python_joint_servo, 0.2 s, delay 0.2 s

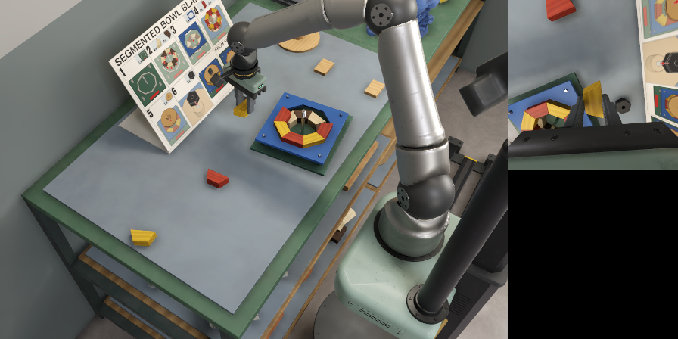R joints 38 35 40 99 -26 56 111, 559 -80 129, 0 0 -100, 99 -17 0, 29. Torso joints 496. Camera -18 739 1162, 34 -50 -80, -84 -55 -1
arm.servo_j([0.666, 0.602, 0.701, 1.723, -0.452, 0.982, 1.945])
arm.gripper.move(0.029)
torso.move(0.496)

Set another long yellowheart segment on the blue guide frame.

arm.servo_j([0.827, 0.493, 0.608, 1.866, -0.346, 0.889, 2.042])
arm.gripper.move(0.018)
